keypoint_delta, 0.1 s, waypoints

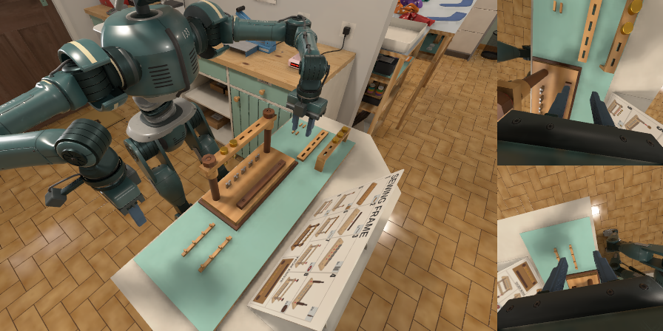R -265 469 292, 0 100 0, -78 0 63, 48. L 166 516 632, 0 100 0, 78 0 -63, 40. Base. Camera 712, -1 74 68, 100 2 0

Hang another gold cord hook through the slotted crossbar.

R500500500500500500501500501 L586531533501499502501499502 B500500500
